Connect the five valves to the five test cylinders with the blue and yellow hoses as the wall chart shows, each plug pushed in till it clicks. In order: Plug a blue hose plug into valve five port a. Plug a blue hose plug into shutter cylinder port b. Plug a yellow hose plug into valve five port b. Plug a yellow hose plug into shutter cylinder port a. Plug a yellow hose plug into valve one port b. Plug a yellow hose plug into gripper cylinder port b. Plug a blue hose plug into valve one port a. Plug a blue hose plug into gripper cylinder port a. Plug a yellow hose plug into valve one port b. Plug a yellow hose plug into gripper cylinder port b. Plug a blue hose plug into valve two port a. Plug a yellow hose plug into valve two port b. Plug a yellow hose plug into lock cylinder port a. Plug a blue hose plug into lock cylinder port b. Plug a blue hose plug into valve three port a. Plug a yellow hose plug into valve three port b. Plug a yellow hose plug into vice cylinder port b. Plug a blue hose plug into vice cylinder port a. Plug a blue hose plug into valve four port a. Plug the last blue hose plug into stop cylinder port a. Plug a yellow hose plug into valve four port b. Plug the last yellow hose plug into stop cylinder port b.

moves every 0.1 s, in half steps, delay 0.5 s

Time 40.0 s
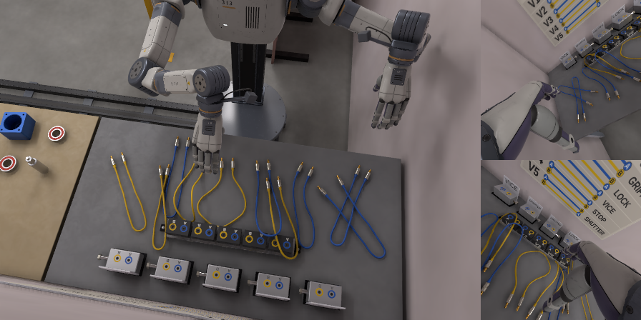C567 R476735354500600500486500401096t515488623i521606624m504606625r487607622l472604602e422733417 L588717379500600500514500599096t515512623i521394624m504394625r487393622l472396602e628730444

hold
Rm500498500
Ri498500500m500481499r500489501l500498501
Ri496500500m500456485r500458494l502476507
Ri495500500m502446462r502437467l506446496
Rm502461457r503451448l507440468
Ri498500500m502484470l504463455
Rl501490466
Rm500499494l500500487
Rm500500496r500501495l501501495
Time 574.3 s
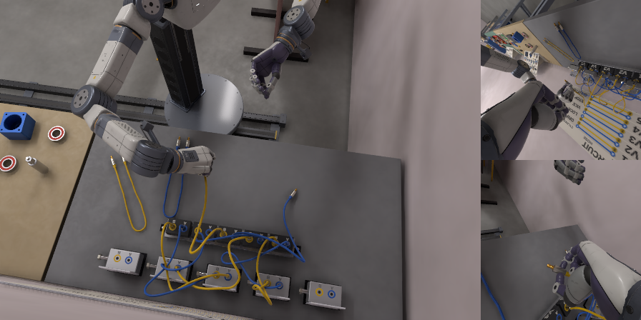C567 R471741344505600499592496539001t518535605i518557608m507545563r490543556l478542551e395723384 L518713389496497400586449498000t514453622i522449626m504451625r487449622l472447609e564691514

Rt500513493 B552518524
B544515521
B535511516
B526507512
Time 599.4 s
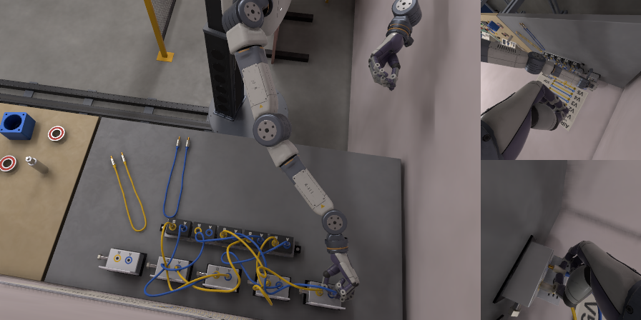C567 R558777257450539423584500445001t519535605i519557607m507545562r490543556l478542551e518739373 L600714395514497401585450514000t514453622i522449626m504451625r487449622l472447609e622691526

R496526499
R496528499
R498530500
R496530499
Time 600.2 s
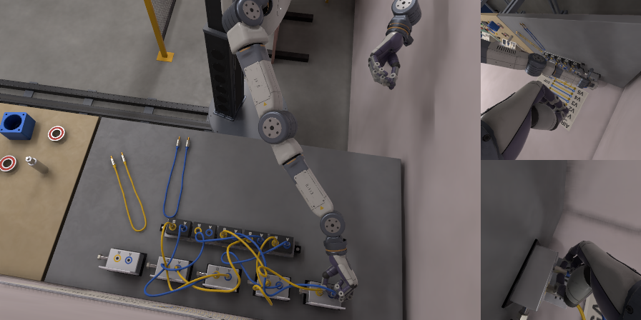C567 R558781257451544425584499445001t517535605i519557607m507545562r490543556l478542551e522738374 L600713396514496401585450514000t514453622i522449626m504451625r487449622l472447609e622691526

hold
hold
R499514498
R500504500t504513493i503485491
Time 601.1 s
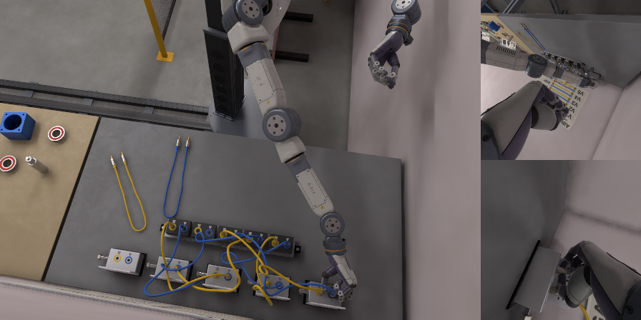C567 R558782257452544425584499445000t515536604i519557607m507545562r490543556l478542551e524737374 L600713396514496401585450514000t514453622i522449626m504451625r487449622l472447609e622691526

hold
Rt501500501i499502500m500499505r500499502l500499501
R501496502t501494502i499508501m500499506r500498506l501498505
R507492512t500485506i497519506m500500506r500499504l500498504
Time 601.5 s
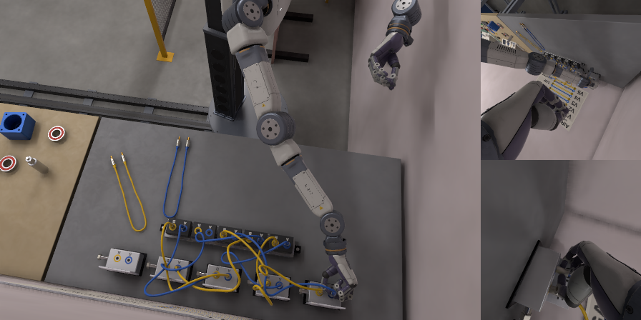C567 R558782257451544425584500445003t514534605i518560608m507545562r490543556l478542551e520739374 L600713395514497401585450514000t514453622i522449626m504451625r487449622l472447609e622691526

R516486527t499482513i497525517m499500506r500497504l501498505
R524476545t500477517i499524516m499499505r500498504l501499504
R530466563t501480513m500499504l501500504
R532464580t501488506i500505502l500500502
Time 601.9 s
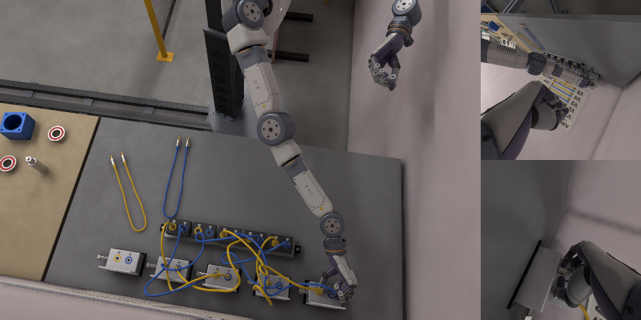C567 R558782257451544425584500445008t515530604i518563607m507545564r490543556l478542551e521739374 L600714395514497401585450514000t514453622i522449626m504451625r487449622l472447609e622691526

R535462593t500496501i500501500r500500502l500500501
R534464597t500499500
R535466599t499499500r500501501e475510502
R533472601e483510504
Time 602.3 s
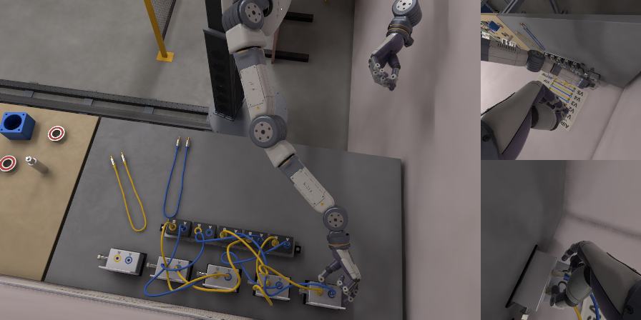C567 R561779262451544425584500445042t515510619i514591624m506544572r490540563l479539557e513743374 L600714395514497401585450514000t514453622i522449626m504451625r487449622l472447609e622691526

R532474603e494512507
R534476603e504514509
R533474601
R530464596
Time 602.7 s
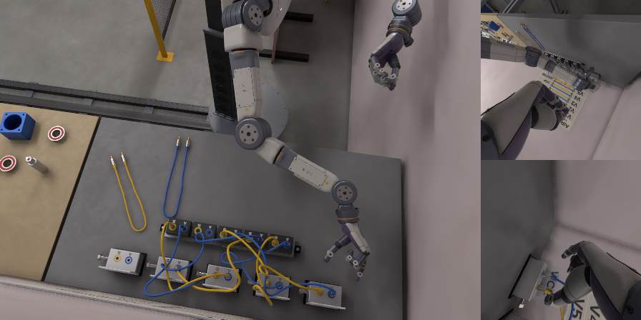C567 R568772280451544424584500446057t515498625i515596625m506543574r490539565l478539559e503748375 L600714395514497401585450514000t514453622i522449626m504451625r487449622l472447609e622691526

R525452591
R520446577
R517444566
R512448552
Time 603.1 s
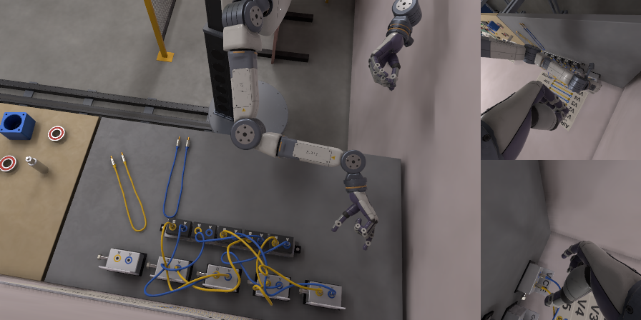C567 R575766301452544424584500446058t515497625i515596625m506543574r490540566l479539559e500750376 L600713395514497401585450514000t514453622i522449626m504451625r487449622l472447609e622691526

R510456542
R507466531
R505474522
hold
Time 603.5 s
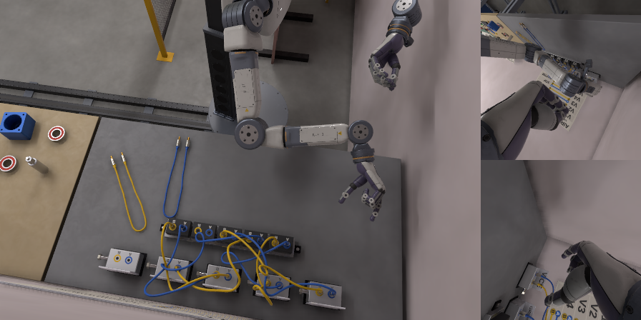C567 R580757320452544424584500446058t515497625i515596625m506543574r490540566l479539559e503752377 L600714395514497401585450514000t514453622i522449626m504451625r487449622l472447609e622691526

R501496502
hold
R500500500
hold
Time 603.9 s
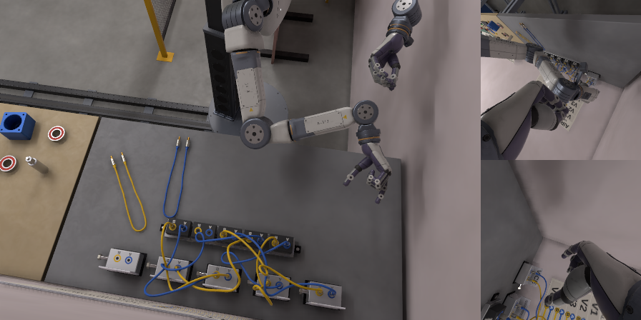C567 R582748329451544425584500446058t515497625i515596625m506543574r490540566l479539559e507751377 L600714395514497401585450514000t514453622i522449626m504451625r487449622l472447609e622691526

B496499501
B489497502
B480495503
B472493504
B464490505
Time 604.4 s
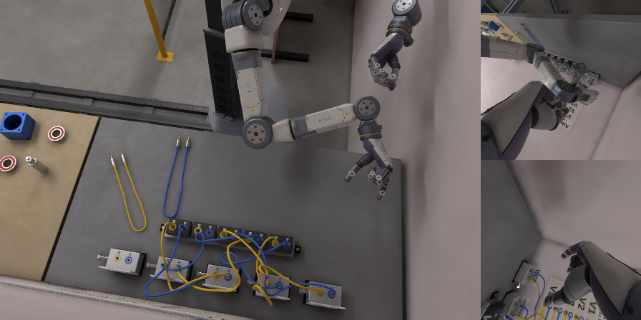C567 R582747330451544425584500445058t515497625i515596625m506543574r490540566l479539559e509751377 L600714395514497401585450514000t514453622i522449626m504451625r487449622l472447609e622691526

B457488507
B451487508
B445486509
B439486509
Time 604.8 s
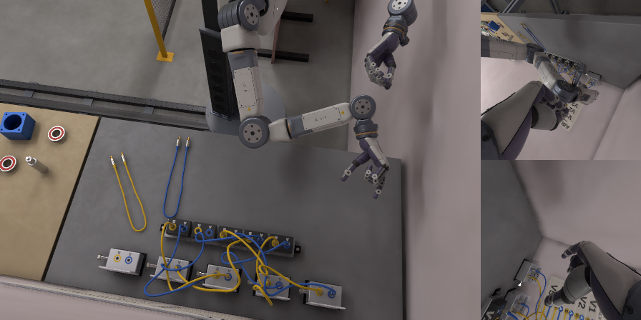C567 R578747332451544425584500446058t515497625i515596625m506543574r490540566l479539559e505751378 L596714396515497401585450514000t514453622i522449626m504451625r487449622l472447609e618691527

B434485510
B432484510
B429484511
B427484511
